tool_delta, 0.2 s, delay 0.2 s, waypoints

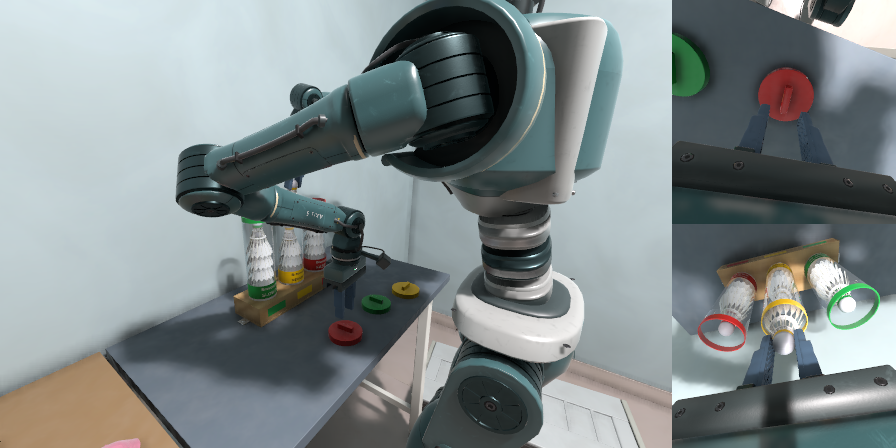R -112 127 793, -21 97 15, -59 0 -81, 24. L 19 390 621, -2 100 0, -53 -1 -85, 34. Base. Camera 461, 0 29 96, 100 0 0

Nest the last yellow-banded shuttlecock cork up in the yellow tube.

R492500560500526500497 L499500499 B500500500
